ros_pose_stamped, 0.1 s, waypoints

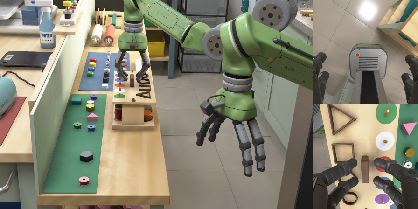R 261 -543 131, 1 0 -100, 84 -54 1, 27, tips 18 -21 147, 18 21 146, -18 21 147, -18 -21 147. L 387 38 162, 0 0 -100, 0 -100 0, 126, tips 18 74 147, 18 -74 147, -18 -74 147, -18 74 147. Base. Camera 1023 626 636, -55 -74 -40, -81 58 4
right_pose: {position: {x: 0.2608, y: -0.5428, z: 0.1309}, orientation: {x: 0.876, y: 0.482, z: 0.002, w: 0.002}}
right_gripper: {position: 0.0266}
right_thumb: {thumb_x: 0.0184, thumb_y: -0.0212, thumb_z: 0.1466}
right_index: {index_x: 0.0184, index_y: 0.0214, index_z: 0.1465}
right_middle: {middle_x: -0.0184, middle_y: 0.0210, middle_z: 0.1468}
right_ring: {ring_x: -0.0184, ring_y: -0.0213, ring_z: 0.1466}
left_pose: {position: {x: 0.3869, y: 0.0376, z: 0.1622}, orientation: {x: -1.000, y: 0.000, z: 0.001, w: 0.001}}
left_gripper: {position: 0.1261}
left_thumb: {thumb_x: 0.0184, thumb_y: 0.0740, thumb_z: 0.1466}
left_index: {index_x: 0.0184, index_y: -0.0741, index_z: 0.1465}
left_middle: {middle_x: -0.0184, middle_y: -0.0741, middle_z: 0.1465}
left_ring: {ring_x: -0.0184, ring_y: 0.0741, ring_z: 0.1465}
base: {forward: 0.0000, left: 0.0000, turn_left: 0.000}

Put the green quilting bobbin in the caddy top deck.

right_pose: {position: {x: 0.2602, y: -0.5421, z: 0.1412}, orientation: {x: 0.874, y: 0.486, z: 0.002, w: 0.003}}
right_gripper: {position: 0.0312}
right_thumb: {thumb_x: 0.0184, thumb_y: -0.0232, thumb_z: 0.1465}
right_index: {index_x: 0.0184, index_y: 0.0238, index_z: 0.1464}
right_middle: {middle_x: -0.0184, middle_y: 0.0234, middle_z: 0.1468}
right_ring: {ring_x: -0.0184, ring_y: -0.0237, ring_z: 0.1465}
left_pose: {position: {x: 0.3868, y: 0.0382, z: 0.1622}, orientation: {x: -1.000, y: 0.000, z: 0.001, w: 0.000}}
base: {forward: 0.0008, left: 0.0000, turn_left: 0.000}
